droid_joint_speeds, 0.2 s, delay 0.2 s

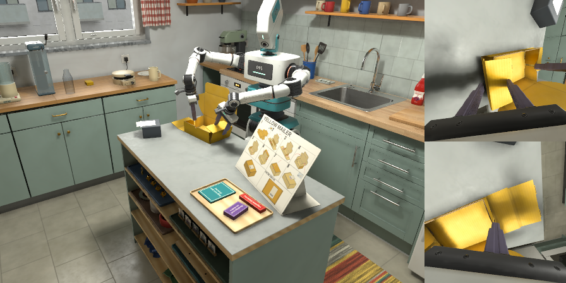R joints 105 32 -120 82 -68 77 71, 498 -210 73, -14 -1 -99, -48 -88 7, 0. L joints 92 32 -105 81 -54 60 38, 498 40 84, -13 -55 -83, 7 -84 55, 66. Torso joints 397. Base. Camera 1634 1331 808, -58 -70 -43, -77 64 0

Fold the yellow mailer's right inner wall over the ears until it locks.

[0.00, 0.00, 0.00, 0.00, 0.00, 0.00, 0.01, 1.00, 0.17, -0.52, -0.30, -0.25, -0.26, 0.20, 0.43, 0.56, 0.000, 0.000, 0.000, 0.00]
